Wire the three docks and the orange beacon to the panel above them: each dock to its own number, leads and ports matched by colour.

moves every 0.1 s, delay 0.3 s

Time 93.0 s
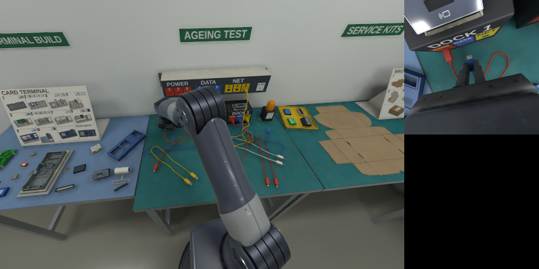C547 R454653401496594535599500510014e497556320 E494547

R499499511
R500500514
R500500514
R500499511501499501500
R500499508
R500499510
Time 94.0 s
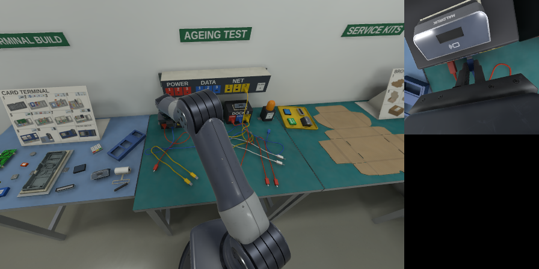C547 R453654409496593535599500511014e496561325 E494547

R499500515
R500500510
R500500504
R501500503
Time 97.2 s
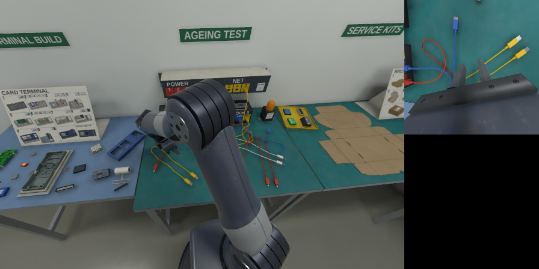C547 R468647358532594515540501408030e497543301 E494547

R510500471500528500500
R510500471500529501500
R510502471500528501500
R510508474500525500500
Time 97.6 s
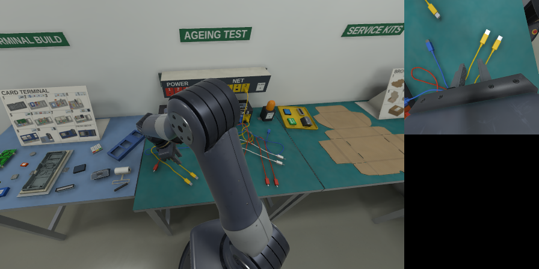C547 R472647345535594500498500400030e498541298 E494547

R508515478500521500500
R505515488500512500500
R502511496500504500500
R501507499
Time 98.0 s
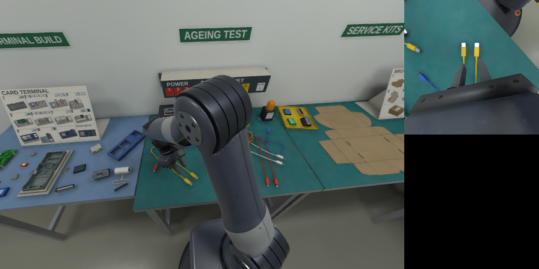C547 R476649333531594486458500409030e502539296 E494547

R501504499
hold
hold
hold
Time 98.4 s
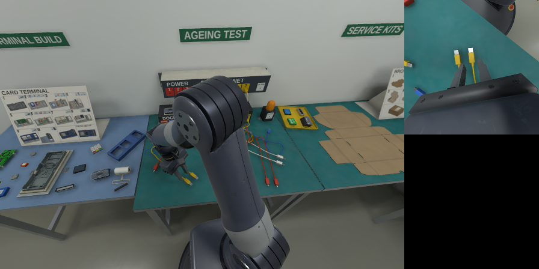C547 R477654330530594483448500414030e501540298 E494547

R503503498
R506507496
R507512495
R506516496500500501500
R504515498
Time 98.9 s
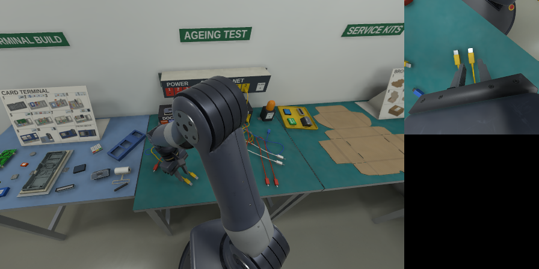C547 R477655330530594483449500414030e500540298 E494547

R503511499
R501505499
hold
R501501500500499500470
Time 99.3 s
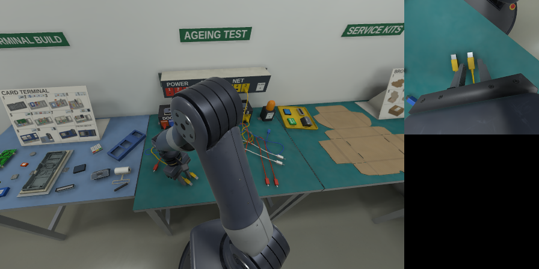C547 R480662328529594483449500414030e499541300 E494547

hold
hold
hold
hold
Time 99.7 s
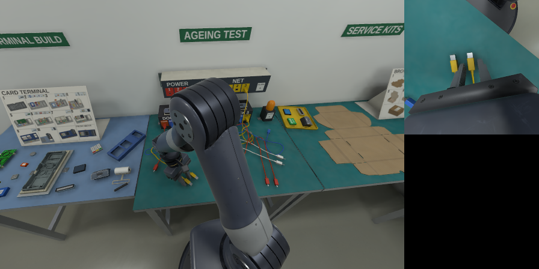C547 R480663328529594483449500414026e498542300 E494547

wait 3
R501495499
R500487500
R499476505500495500500
R499470512500488500500
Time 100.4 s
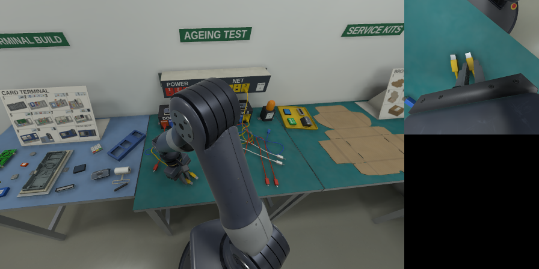C547 R480663328529594483449500414014e499542300 E494547

R498478520500480500500
R496492527499474500500
R495499530499471500500
R495500530500471500500
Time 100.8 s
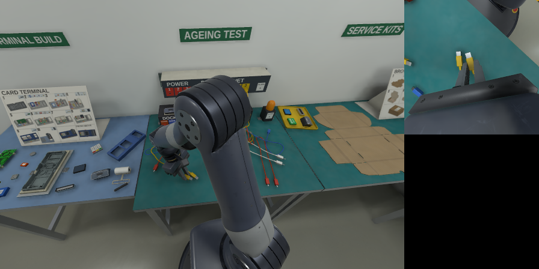C547 R479654331531594486457500410014e502539297 E494547

R495499530501471500500
R495500531501470500500
R496500530500470500500
R495500530500471501500
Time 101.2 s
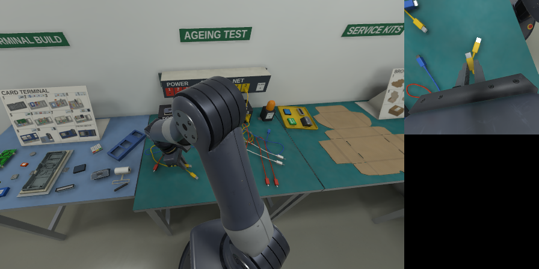C547 R477652343534594498496499400014e500541299 E494547

R495500530500471501500
R495499530500470500500
R495499530501470500500
R495499530501471501500
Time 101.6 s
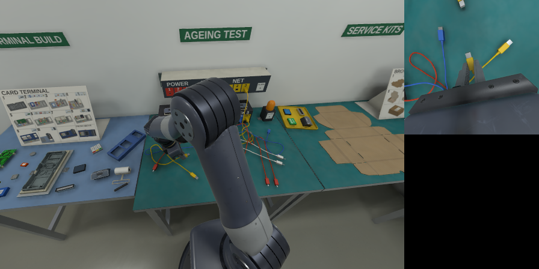C547 R474652356532594513540500408014e499542301 E494547

R495500530500470500500
R495500529500471500500
R494500530500470501500
R495499529500470501500
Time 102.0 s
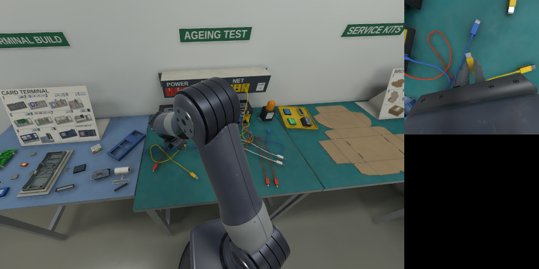C547 R472652370523594526575500434014e500543304 E494547

R495499529500470500500
R494500530501471500500
R495502533501477500500
R496502535500483500500
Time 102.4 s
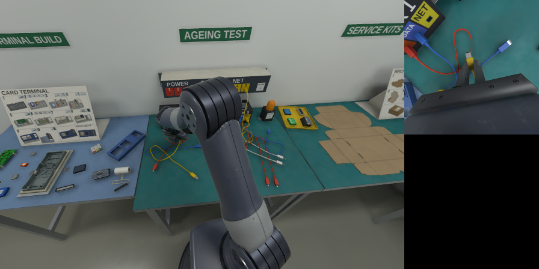C547 R469652383509594533596500473014e502545309 E494547

R497502527500491500500
R499502516
R500500507
R501499503
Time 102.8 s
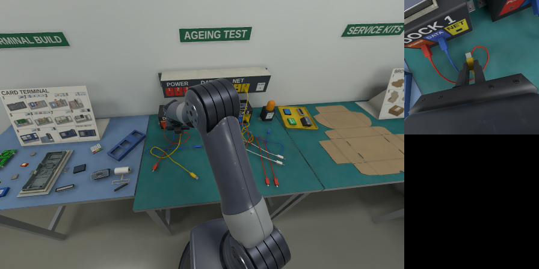C547 R466653397498594535600500507014e503550316 E494547

R501499501
hold
hold
R501499499500499501500
